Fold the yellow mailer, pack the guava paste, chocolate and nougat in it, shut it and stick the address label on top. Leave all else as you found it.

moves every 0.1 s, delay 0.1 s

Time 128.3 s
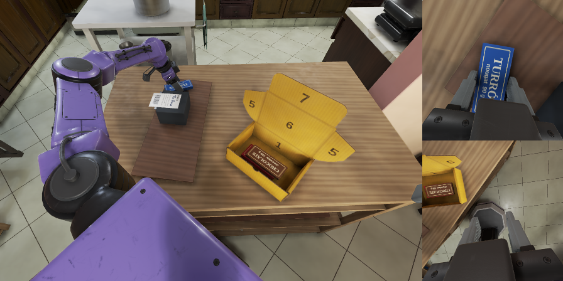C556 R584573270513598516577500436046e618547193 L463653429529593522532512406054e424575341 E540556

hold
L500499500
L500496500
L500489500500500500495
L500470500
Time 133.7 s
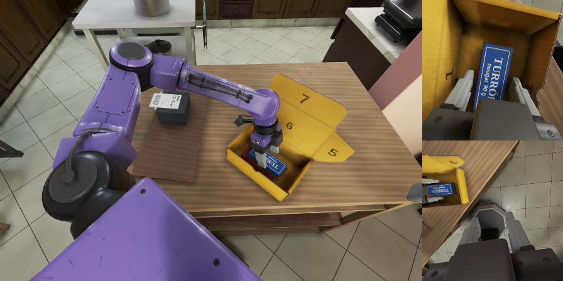C556 R585577272510597520579504439046e620551192 L549643329525594476432500427065e454570348 E540556

R513546526517483509500e505550477 L477457523489487498500
R512546527517483509500 L467469532486484497513
R512547528517483509500 L460480539484482497500
R513547528517484509500 L458486542483482497500
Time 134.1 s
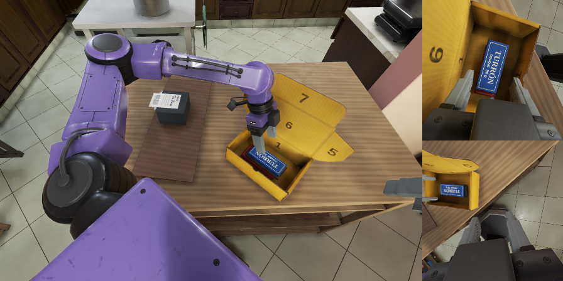C556 R589591280495593537587522456050e622566186 L543628335530591471441494420077e443566347 E540556

R514547527517484509500 L457489543483481497500
R514546527517484509500 L457490543483481497500
R517542530517484509500 L457490543483481497500
R519537534517484509500e499527507 L457489543483481497500
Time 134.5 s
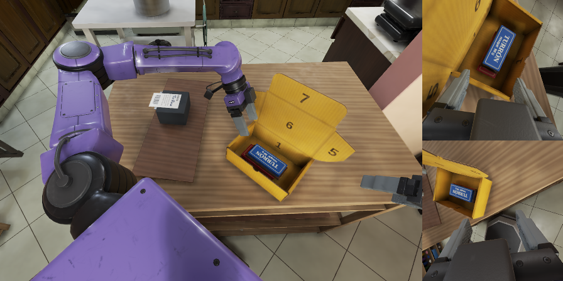C556 R593606288478584550590537478078e621576180 L529624348540584462458480411078e428568343 E540556

R524528539517484509500 L457490543484481497500
R527519543516484509500 L457490543484481497500
R530510545513488507500 L457490543484481497500
R529504544509492504500 L460490544484482497500
